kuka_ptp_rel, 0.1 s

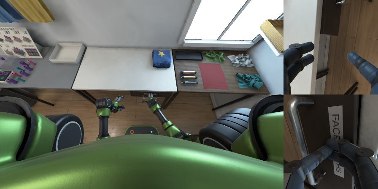R joints -27 -10 84 -10 -59 33, 494 -89 717, 85 -2 -53, 53 -1 85, 0, tips 0 -6 144, 12 2 145, -12 2 145. L joints 5 -28 128 14 -101 -15, 370 169 866, 63 -31 -71, -75 1 -67, 55, tips 0 37 145, 12 -35 146, -12 -35 147. Torso joints 657. Base. Head 0 66. Camera 90 0 1640, 41 0 -91, 0 -100 0

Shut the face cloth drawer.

R: PTP_REL {A1 0.15, A2 0.18, A3 -0.18, A4 0.05, A5 0.03, A6 -0.17}
L: GRIP(54.9)
